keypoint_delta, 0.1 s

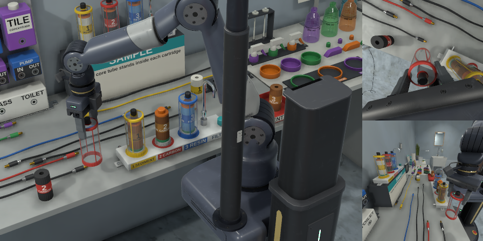R -275 972 1347, 0 100 0, 36 0 93, 56. Base. Camera 1949, -1 58 82, 100 2 0

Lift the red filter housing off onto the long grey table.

R500529500503499510496499492 B500500500
